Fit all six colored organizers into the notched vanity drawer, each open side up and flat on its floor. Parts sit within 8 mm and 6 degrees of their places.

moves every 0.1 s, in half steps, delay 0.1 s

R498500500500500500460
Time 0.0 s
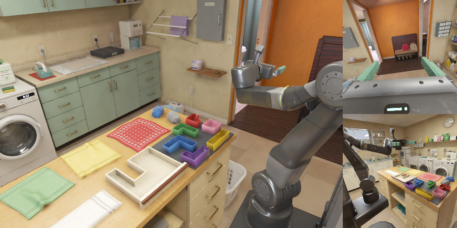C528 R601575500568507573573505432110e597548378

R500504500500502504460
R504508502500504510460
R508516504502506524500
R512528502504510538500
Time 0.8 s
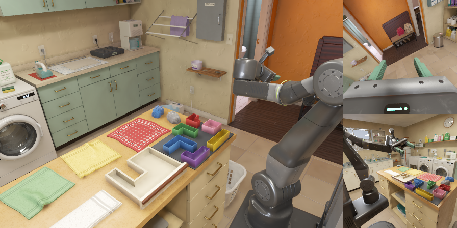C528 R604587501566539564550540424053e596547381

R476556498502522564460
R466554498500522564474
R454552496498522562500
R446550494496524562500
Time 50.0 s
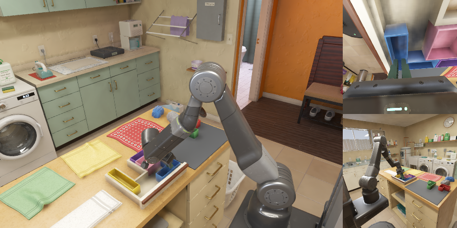C528 R493681471528589535424499565008e530560421

R512422550502520534503
R516442574502528548503
R518462584502534554495
R520478588500536554500
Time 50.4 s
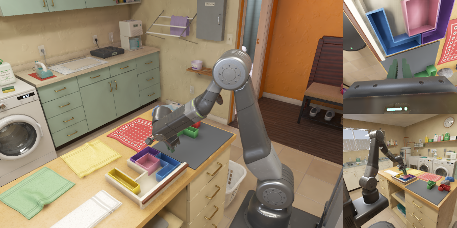C528 R496668486505594533443476578011e547552424

R520486592498538552500
R522490596498540550500
R524492600496542548500
R526496604492546546500
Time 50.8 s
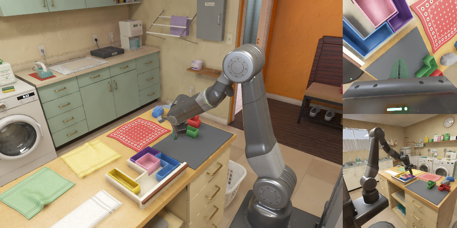C528 R500666506479592533480463591002e554551431

R528498610490548544500
R532500614488548540500
R536504618484550536500
R536510618480552532500
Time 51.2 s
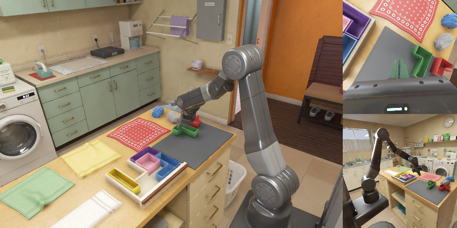C528 R507666532464587535525473593002e556555445

R536518620476552526500
R536528608474548520500
R530540590478540514500
R520542560484528508500
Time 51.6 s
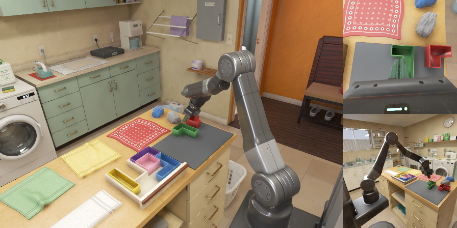C528 R515672555462587532559496580002e556565464

R510536528492514502500
R506522506498506500500
R502508498
hold
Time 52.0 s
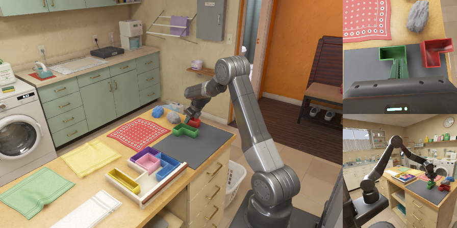C528 R516678559463588531565500576002e555569469

hold
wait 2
R500498494
hold
hold
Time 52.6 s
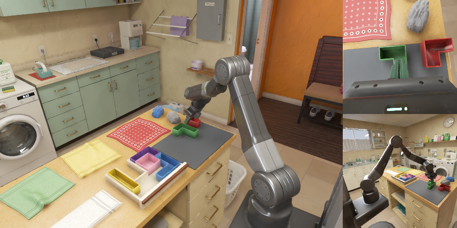C528 R516678559463588531565500576002e555569469

hold
R500514498
R500532498
R500542498
R502542498
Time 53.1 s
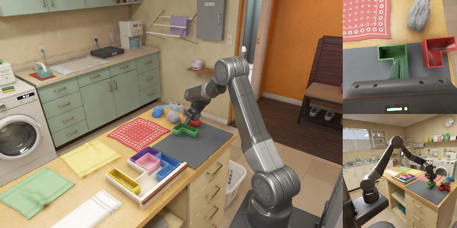C528 R516683559463588531565500576002e553572471

R502532496
R500520498500500500518
R500508498
hold
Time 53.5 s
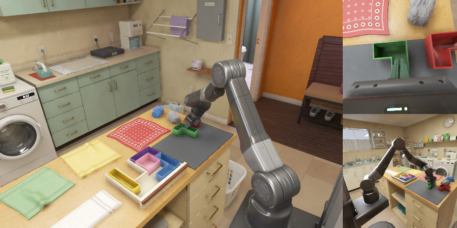C528 R516689559463588531565500576002e552574474

hold
hold
hold
R500484498
R500468498
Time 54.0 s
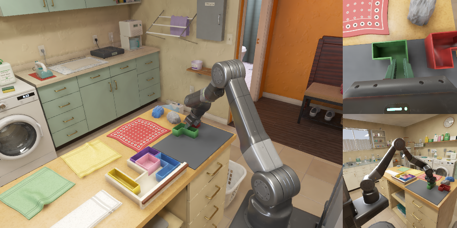C528 R516689559463588531565500576017e553574473

R500442496
R498420490502496500500
R484410464502484500500
R468416432500468500500
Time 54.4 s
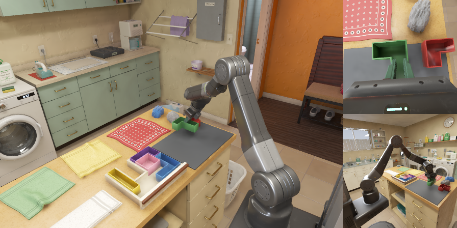C528 R515674556462587530561500579017e555567466

R454438404498456500500
R446462386498448500500
R444480378500442500500
R444490376500442500500
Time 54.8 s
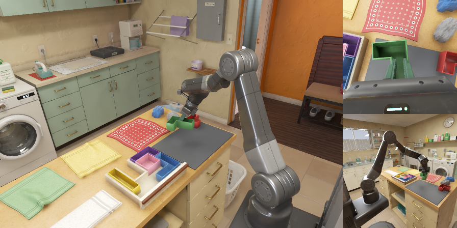C528 R504664534454588514528500596017e556559453

R444496376498442500500
R444498376498442502500
R446500376500440502500
R448504376500440500500
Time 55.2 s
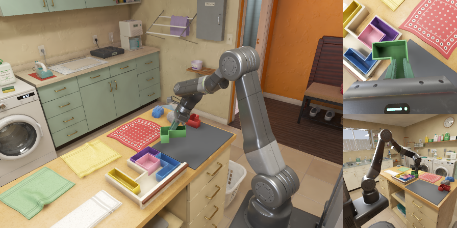C528 R491664508452588493485499599017e554556445

R448508374498442500500
R448512376498442500500
R450518378498442500500
R454524384498444500500
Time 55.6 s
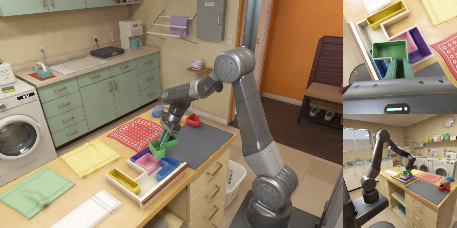C528 R480667482460588474445500584017e547556439

R462534400500452500500
R470542424500464500500
R484540456498480500500
R494530480498492502500
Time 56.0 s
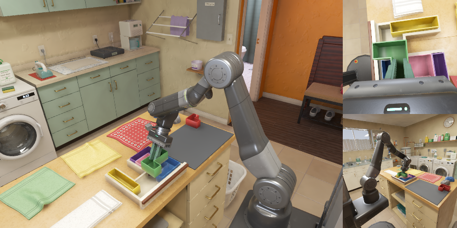C528 R473675465469588464425500566017e539559437

R500516494
R502504498
hold
hold
hold
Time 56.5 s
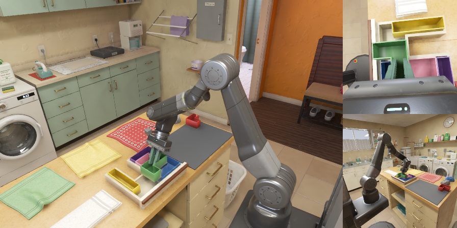C528 R473677465468588463424500565017e538560438

hold
R502498502
hold
hold
R502500498
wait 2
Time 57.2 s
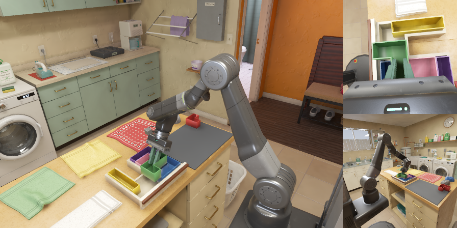C528 R473677465468588463424500565017e538560438

hold
R502500500500498498500
R502504502
R502506500
R502508500
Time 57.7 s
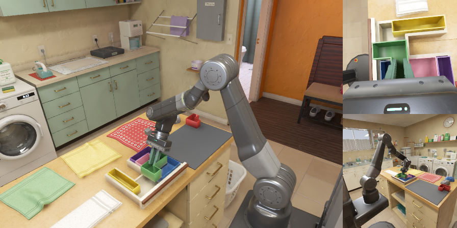C528 R473678465470588463424501564017e537561439

R502508500
R502508500
R502508498
R502508498
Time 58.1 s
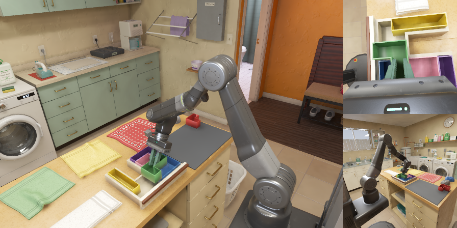C528 R473680465470588463424501564017e536561439

R502508498
R502510498
R500510498
R500508500
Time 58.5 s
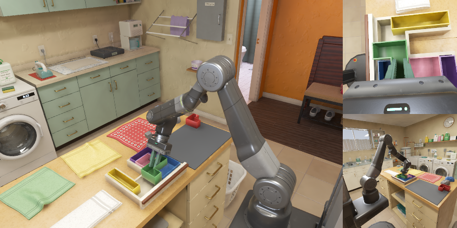C528 R473683465470588463424501564017e534563440

R502508500
R504508500
R502508498
R502508498
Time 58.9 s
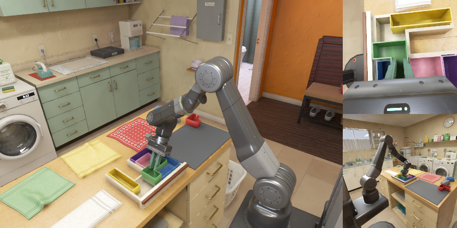C528 R473685465470588463424501565017e533563441

R504508498
R504508500
R502508500
R502510500
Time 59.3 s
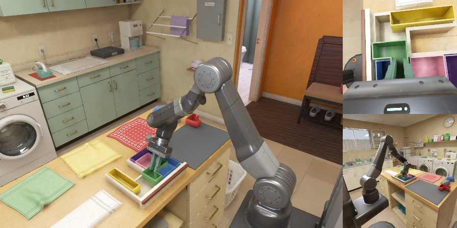C528 R474687465470588463424501564017e532564442

R502508500
R502508500
R502508498
R502508498
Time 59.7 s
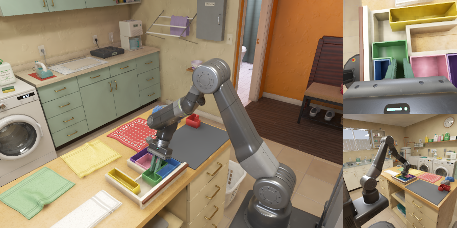C528 R474689465470588463424501565017e531565443

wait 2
R502498500500500500491
R502498500500500500491
R502498498500500500491
hold
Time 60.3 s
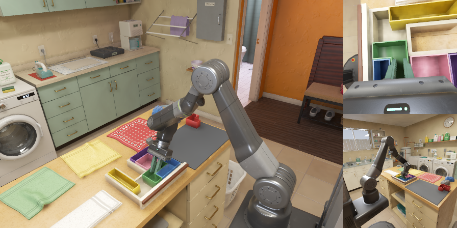C528 R474690465470588463424501564017e531566443

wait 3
R502500500
hold
R500498500502500500503
R500498498502500500503
